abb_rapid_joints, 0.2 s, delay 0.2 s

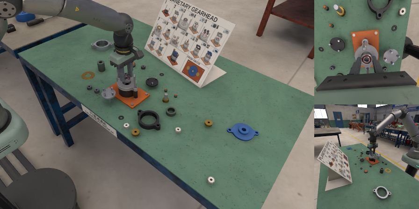R joints 55 36 41 98 -27 57 -94, 518 -230 916, 0 0 -100, -100 1 0, 33. Torso joints 469. Base. Camera 13 -798 1509, 55 44 -71, 64 -77 3
MoveAbsJ [55.3,36.3,41.0,97.6,-27.5,56.9,-93.7], vmax, fine, tool0;
g_MoveTo 33.3;
Set_torso [469.3];
Set_base [0.0,0.0,0.0];

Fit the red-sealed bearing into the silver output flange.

MoveAbsJ [55.1,36.5,40.8,97.7,-27.7,56.5,-93.5], vmax, fine, tool0;
g_MoveTo 19.4;
Set_base [0.0,0.1,0.0];
